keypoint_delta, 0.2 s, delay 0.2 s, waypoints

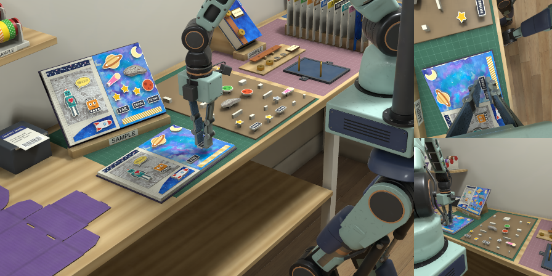R -47 863 1537, 1 100 0, 80 -1 -60, 16. Base. Camera 917, -2 49 87, 100 4 0

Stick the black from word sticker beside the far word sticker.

R500515501503501496496501502 B500500500
